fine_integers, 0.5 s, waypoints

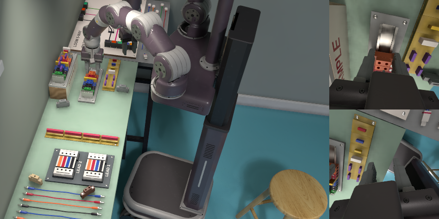R 343 -208 123, 0 1 -100, -75 -66 -1, 37. L 476 -80 55, 0 0 -100, -98 -21 0, 37. Base. Camera -127 1296 1378, 12 -69 -72, -95 -28 11
34333,-20828,12253,-28599,12842,-5,3715,47553,-7950,5454,-24461,19707,44,3708,0,0,0

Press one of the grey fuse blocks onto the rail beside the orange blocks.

34310,-20838,12258,-28598,12842,-5,3715,47306,-5000,12269,-25156,18796,9,3708,-6,-9,-2
